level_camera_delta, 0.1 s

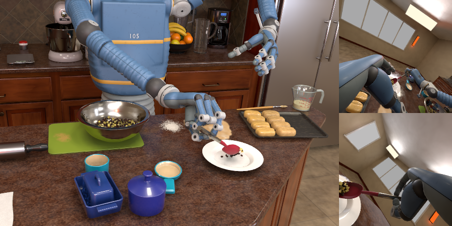R 178 566 1106, 34 64 -69, 61 -71 -35, 0, tips 28 55 175, 34 90 179, 11 70 104, -17 51 130. L 360 400 1560, -77 49 -41, -45 4 89, 154, tips 26 17 196, 37 -167 198, 7 -168 200, -22 -169 194. Camera 1643, 3 40 92, 100 -6 0

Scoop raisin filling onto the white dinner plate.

R513476508477492504500t503514494i502486493m500500500r500500500 L500500500500500500500t500500500
